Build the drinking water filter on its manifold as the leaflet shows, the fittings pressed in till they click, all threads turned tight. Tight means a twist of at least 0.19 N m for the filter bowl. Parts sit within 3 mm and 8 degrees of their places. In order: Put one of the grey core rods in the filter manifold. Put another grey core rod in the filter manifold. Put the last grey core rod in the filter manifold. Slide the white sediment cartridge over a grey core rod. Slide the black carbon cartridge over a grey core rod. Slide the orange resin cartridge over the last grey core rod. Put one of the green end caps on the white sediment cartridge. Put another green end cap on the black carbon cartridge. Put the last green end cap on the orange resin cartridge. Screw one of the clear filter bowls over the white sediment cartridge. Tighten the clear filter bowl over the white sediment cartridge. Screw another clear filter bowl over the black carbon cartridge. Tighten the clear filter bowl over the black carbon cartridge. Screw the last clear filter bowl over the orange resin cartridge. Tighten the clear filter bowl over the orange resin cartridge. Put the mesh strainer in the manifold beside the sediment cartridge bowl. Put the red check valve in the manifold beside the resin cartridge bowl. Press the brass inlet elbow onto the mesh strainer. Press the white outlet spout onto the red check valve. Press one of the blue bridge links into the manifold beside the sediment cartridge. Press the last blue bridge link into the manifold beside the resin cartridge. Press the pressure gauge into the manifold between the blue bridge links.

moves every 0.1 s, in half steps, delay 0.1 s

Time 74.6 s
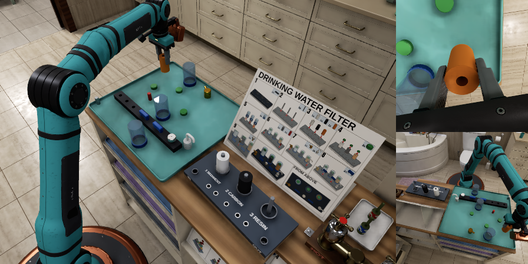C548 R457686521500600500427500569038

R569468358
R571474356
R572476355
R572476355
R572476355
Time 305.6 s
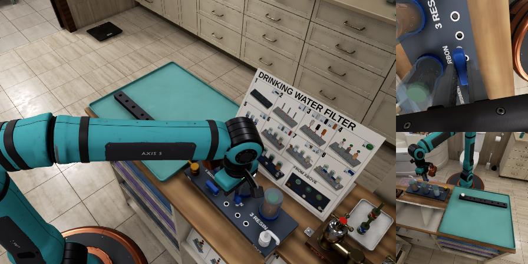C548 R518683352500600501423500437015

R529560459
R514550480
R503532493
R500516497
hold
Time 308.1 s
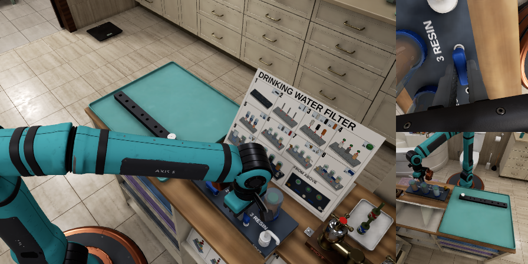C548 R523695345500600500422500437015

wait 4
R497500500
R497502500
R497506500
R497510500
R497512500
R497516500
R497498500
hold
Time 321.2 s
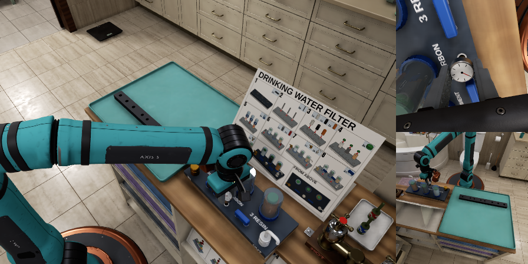C548 R513693358500600500417500444031

R497512498
R497512498
R498512499
R497512501
R497512501
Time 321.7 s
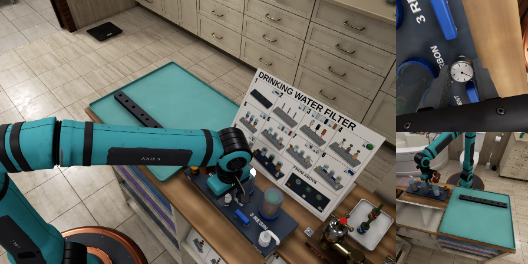C548 R513696358500600500417500444031

R497510501
R498506499
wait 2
R498506499
R498510499
R498516499
R498520499
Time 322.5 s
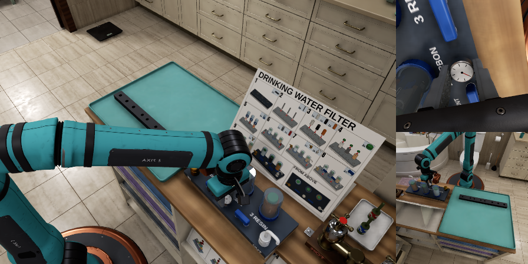C548 R513697358500600500417500444031

hold
hold
R497512501
R497506501
R497500501
R497494501
hold
R498492499
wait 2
R497496501
hold
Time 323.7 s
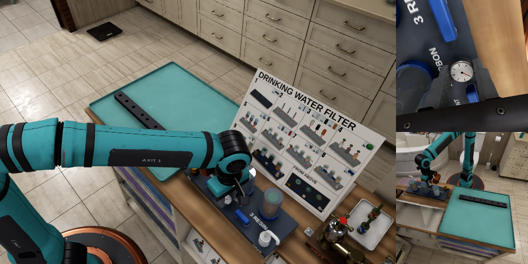C548 R513698358500600500417500444030

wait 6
R498496499500500500514
R498498499
hold
hold
hold
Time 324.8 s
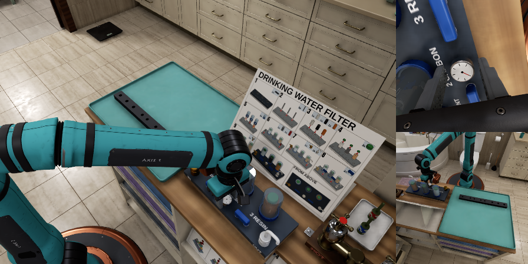C548 R513698358500600500417500444044

R497480501
R497452501
R497414501
R497384501
R497368501
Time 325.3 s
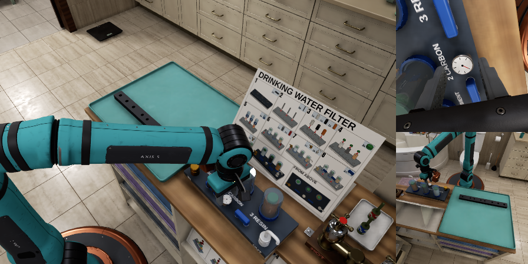C548 R513691358500600500417500444044

R498364499
R498380499
R498404499
R498434499
hold
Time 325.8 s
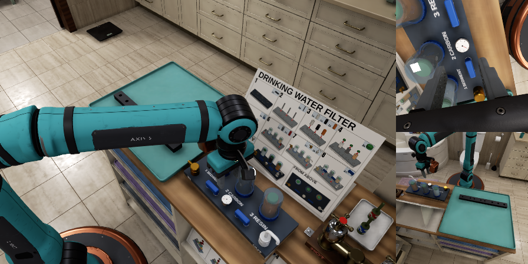C548 R513669358500600500417500444044

R496482499
hold
hold
hold
hold
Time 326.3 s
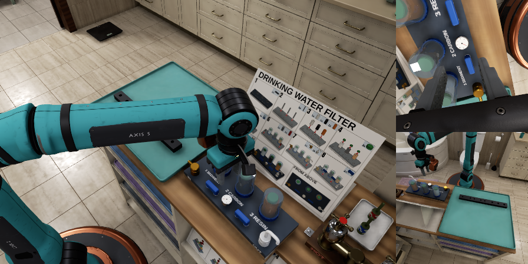C548 R513666358500600500417500444044

hold
hold
hold
R497496501
hold
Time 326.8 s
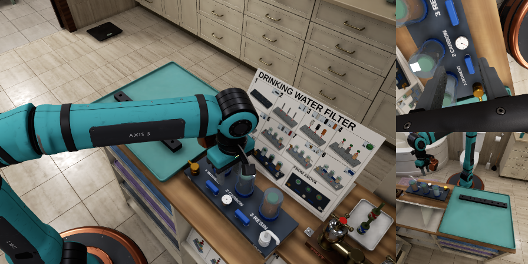C548 R513666358500600500417500444044

hold
hold
hold
hold
hold
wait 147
done
